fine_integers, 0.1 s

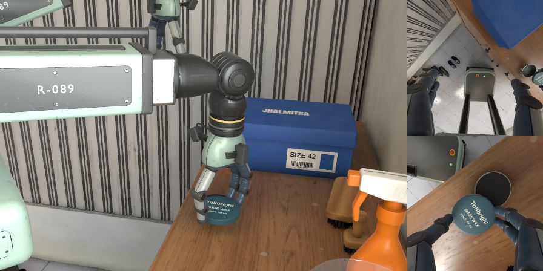R 476 -238 53, -1 5 -100, 97 26 0, 73, tips 0 -48 145, 12 42 147, -12 41 147. L 549 98 251, 0 0 -100, 0 -100 0, 126, tips 0 75 145, 12 -74 147, -12 -74 147. Camera 85 -792 471, 50 78 -38, 84 -54 1
47570,-23834,5334,-18891,-24585,-459,7265,0,-4807,14529,1152,4205,14653,-1151,4130,14679,54939,9827,25115,-31408,-12,1,12610,0,7515,14544,1152,-7409,14653,-1151,-7409,14653

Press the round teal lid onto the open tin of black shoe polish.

47628,-23776,5263,-18889,-24580,-509,5796,0,-3747,14475,1152,3204,14564,-1151,3426,14620,54915,9829,25124,-31409,-12,-4,12610,0,7515,14544,1152,-7409,14652,-1151,-7409,14653
